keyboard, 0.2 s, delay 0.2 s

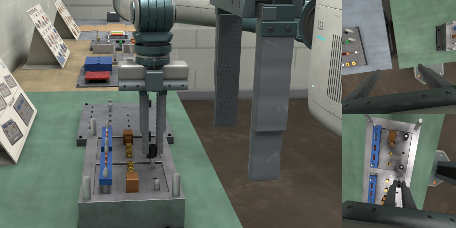R -31 345 907, 0 100 0, 99 0 11, 16. L 70 158 444, 0 100 0, -12 0 99, 128. Base. Camera 435, 0 29 96, 100 -1 0

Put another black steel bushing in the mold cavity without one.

R> d1 f5 x16
